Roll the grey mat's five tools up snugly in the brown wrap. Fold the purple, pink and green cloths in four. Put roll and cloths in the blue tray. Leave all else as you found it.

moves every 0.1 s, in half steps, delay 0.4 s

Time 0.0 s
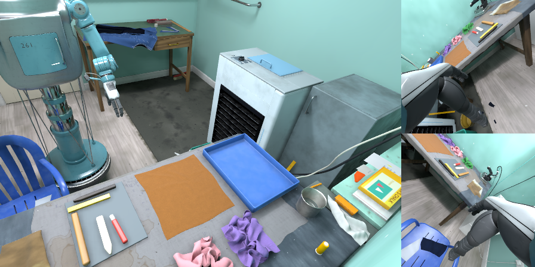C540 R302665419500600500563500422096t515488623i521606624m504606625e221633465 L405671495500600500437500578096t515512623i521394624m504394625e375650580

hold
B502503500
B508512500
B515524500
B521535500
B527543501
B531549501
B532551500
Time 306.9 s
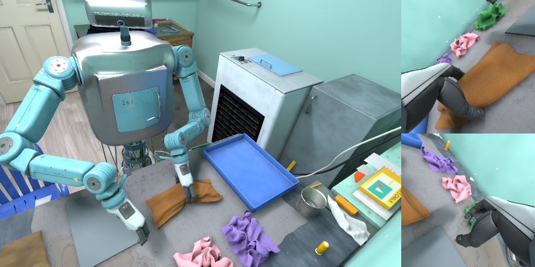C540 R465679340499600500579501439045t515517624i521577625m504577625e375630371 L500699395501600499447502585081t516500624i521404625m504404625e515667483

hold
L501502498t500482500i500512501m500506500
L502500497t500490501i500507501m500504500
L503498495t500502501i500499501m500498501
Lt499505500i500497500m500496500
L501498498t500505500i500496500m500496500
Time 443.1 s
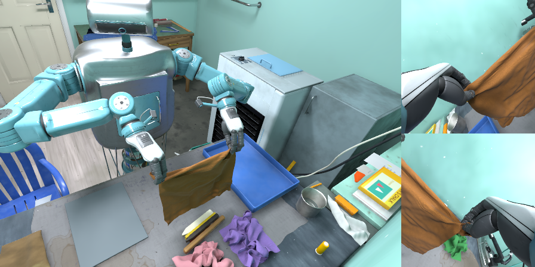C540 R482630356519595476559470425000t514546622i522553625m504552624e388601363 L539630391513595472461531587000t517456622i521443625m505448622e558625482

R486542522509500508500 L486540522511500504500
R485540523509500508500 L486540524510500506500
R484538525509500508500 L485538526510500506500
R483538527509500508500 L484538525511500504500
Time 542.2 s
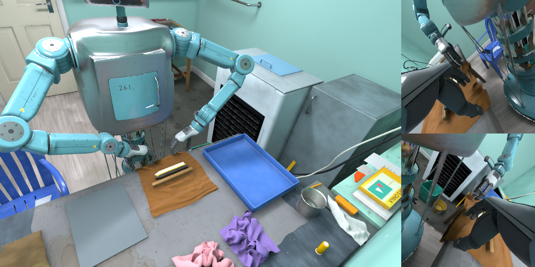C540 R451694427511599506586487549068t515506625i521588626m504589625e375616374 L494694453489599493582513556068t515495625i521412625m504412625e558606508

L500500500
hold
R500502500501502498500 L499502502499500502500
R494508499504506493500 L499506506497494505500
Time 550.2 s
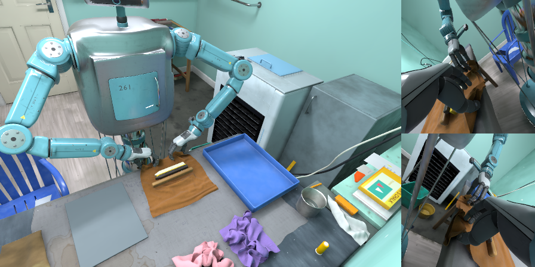C540 R459698428523597509590476537035t515522625i521572625m504572625e368629383 L489698446481597483572526564042t515482624i521425625m504424625e557610504

R500504500494500515500t500509498i500495499m500497499 L504510500516500479500t500495499i500503500m500502500e485464416
R500502500495500509500t501514497i500492498m500495499 L503506502511500488500t500499500i500501500e491480456
R497504501497500505500t501513497i500492498m500495499 L502504505506500494500t500497500i500504500m500504500
R496502500500500504500t499496501i500501501m500500501 L500502504504500497500t500498500i500504500m500504500e498498495
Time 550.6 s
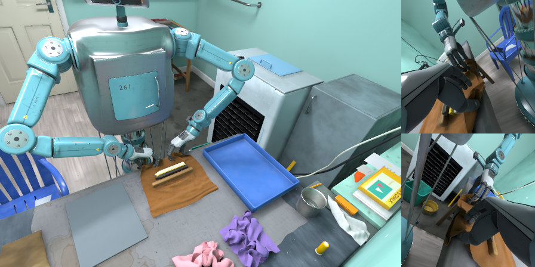C540 R458699428515599506591484537032t515523625i521570625m504570625e370628382 L488699445488599490573516566036t515478624i521428625m504425625e557605492

R497500498t499497502i500500502m500497501 L501500503t500496500i500504500m500506500
R497500498500500500500 Lt500498500i500504500
R494502499i500496500m500495500 L501502503t500495500i500504500m500506500
Rt500503501i500494500m500495500 L501502503t500492500i500504500m500507500
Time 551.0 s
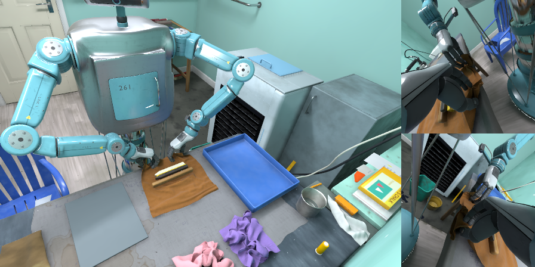C540 R458700427509600503592490538014t516536622i521563624m504566624e374628382 L489700446496600496574506567032t515475624i521430625m504427625e555599480

R497500498t500503500i500494500m500495500 L503502504t500497500i500504500m500505500
R497502498t500504500i500495500m500495500 L503502504t500497500i500504500m500505500
R497502498t500505500i500494500m500495500 L503502504t500497500i500504500m500505500
Ri500494500m500495500 Li500505500m500505500
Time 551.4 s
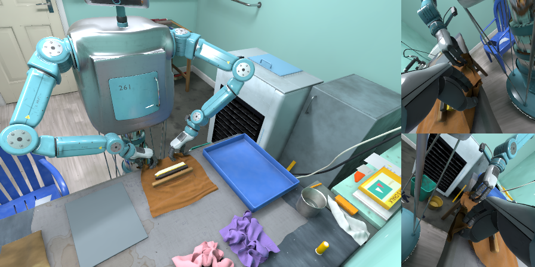C540 R457700427508600503592491538014t515533624i521562625m504563625e373627381 L489700447496600497574505567022t515472624i521435625m504435625e555599481

Rt500505500i500494500m500494500 Lt500497501i500505500m500506500
Rt500506500i500493499m500494500 Lt501497500i500505500m500506499
Rt500506500i500494499m500494500 L500502500t501495500i500505500m500507499
R502502501t500508499i500494498m500495499 Lt501494500i500505500m500507499
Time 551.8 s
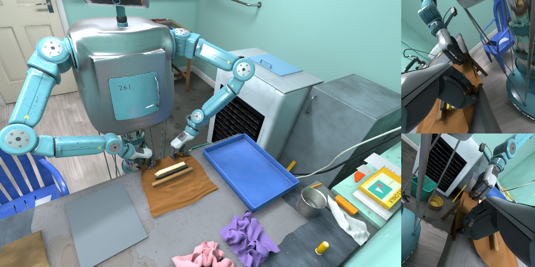C540 R456700427508600503592491538005t515536624i521556626m504557626e373627381 L490700447496600497574505567013t515467624i521440625m504439626e555599482

Rt500508497i499493497m500498498 Li500506500
Rt501516494i498488495m500496497 Lt500494500i500506499m500507499
Rt502522491i497484493m501493496 Lt500492499i500506498m501502498
Rt502522491i498484493 Lt501492498m501505498
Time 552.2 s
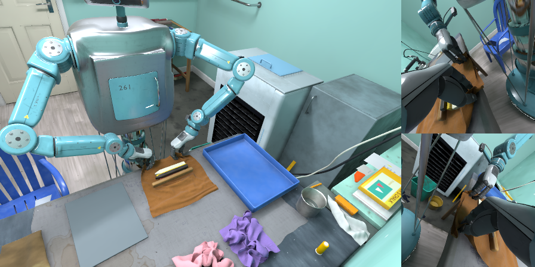C540 R456699427508600503592491538000t515539626i522552626m504550626e372627381 L490700447496600497574505567004t515464625i521446626m504445626e555599482

Ri499483493 Lt502485495i499509497m501507497
Lt502479492i498514494m500509496
Lt503478491i498515493m500509495
Lt503478491
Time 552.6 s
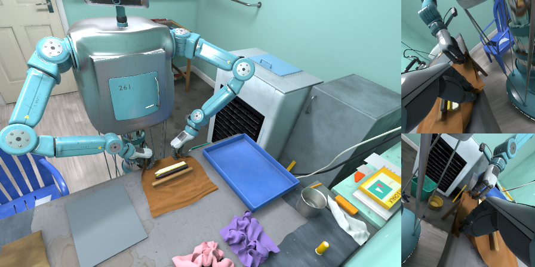C540 R456700427508600503592491538000t514540625i519552626m504549625e373627381 L490699447496600497574505567000t514462626i521449626m504446626e555599482

hold
R498500499t504526489i501482492m500493496 L500500500499500502500t503475490i498518493m502509496
R498494499t504527489i501481492m500492496 L502496501494500506500t504474489i498518492
R501488498499500502500 L502490501491498508500
R503484499t504528488i499481491 L503486502491498508500i497518492
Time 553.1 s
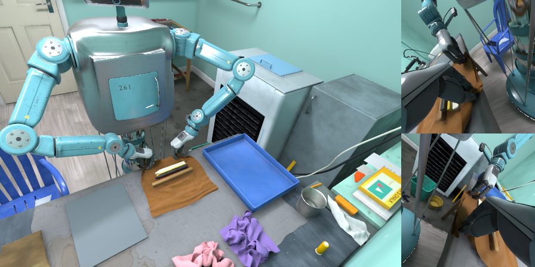C540 R456700427508600503592491538000t514539625i518551626m505549625e373627381 L490700447496600497574505567000t514461625i521449626m503449625e555599482

R504482497499500502500 L503482499492500509500
R503482495 L504480497492500509500
R506478494501500503500 L505478496493500512500m500509495
R508474491504500505500 L508476493494500515500
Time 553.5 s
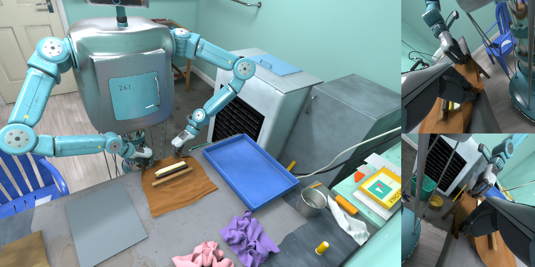C540 R456698427507600503592492538000t514539625i520550626m504548625e373627381 L490698447492599492574511567000t515460625i521450626m505449626e557601487

R511472485509500505500e520464477 L512474486497500514500
R511474481510500506500e521458475 L514474483501500514500t502473489
R513474477510500506500e523456476 L514474480505500512500
R515478477510500506500 L515476477508498509500i496517492e502492501
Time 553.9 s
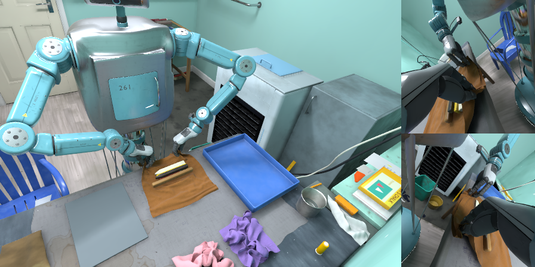C540 R457694426506600503592493538000t515540625i522550626m504547625e374624379 L490694446484598487573520566000t516460625i523451625m504450625e558602497

R516482475512500507500 L515480474511498509500e500494491
R518486471513500510500 L517486473512500507500e499498486
R519490470511500509500 L518490469513502505500i497519491e499500481
R519494470512500507500 L519496470516502504500
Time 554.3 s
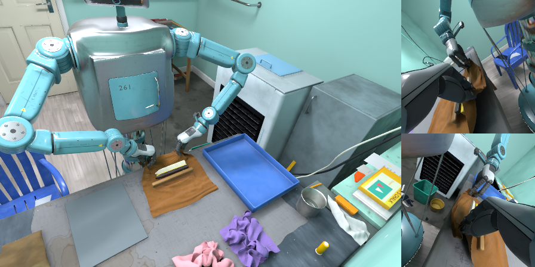C540 R459688422502599510593494537000t515540625i522550626m504547625e378616374 L493688443475596489570526566000t516460625i523451625m504451625e559602503

R519498470512500507500 L517500470517502503500
R518500471509500508500 L517500470516502500500
R514500478509500505500 L514500476514500499500
R506500490 L507500488
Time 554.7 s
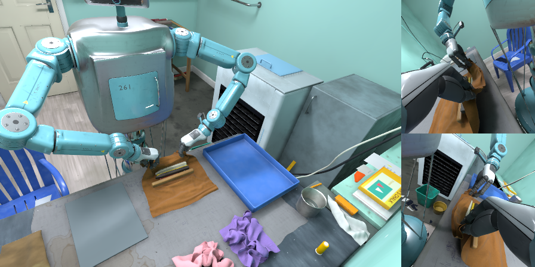C540 R463686417497598518593497537000t515540625i522550626m504547625e384607371 L496685438471596497569524568000t515459625i522450626m504450625e559602501

L502498497
R500500500
hold
hold
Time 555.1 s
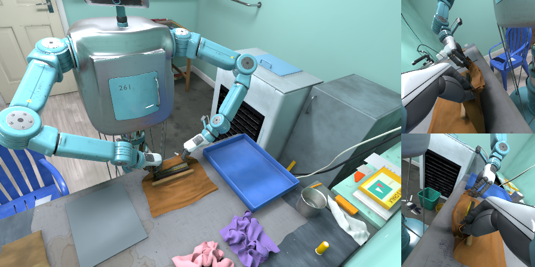C540 R466685411492596526593498537000t515540625i522550626m504547625e388605370 L499685432470595509570516570000t515459625i522450626m504450625e558601493

R498500495502502501500 L509500500503502499500
R494498485504500505500 L518500501507502499500
R492498477506500506500 L524500498511502501500
R493500475509500505500 L527500497513502501500e498502495
R494504474509500505500 L527502497513502501500e497508494
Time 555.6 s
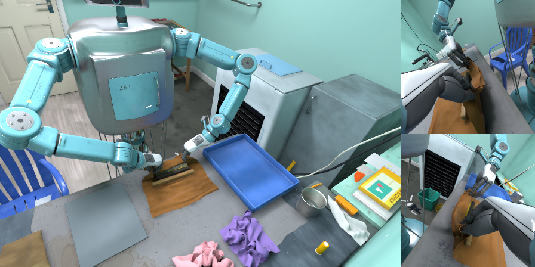C540 R466685411492596526593498537000t515540625i522550626m504547625e388606370 L500685432470595509570515570000t515459625i522450626m504450625e558600493

R495504476509500505500 L526504494513502501500e496510491
R495502484507500504500 L519504495509502500500
R499500493
hold
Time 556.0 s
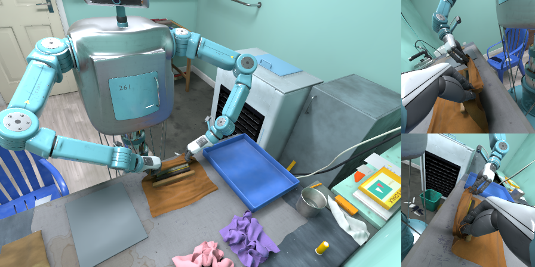C540 R465685407489595530593499536000t515540625i522550626m504548625e386607371 L504685432470594516571511570000t515459625i522450626m504450625e558600492

hold
hold
hold
R501504494504500505500 L502502497506500501500
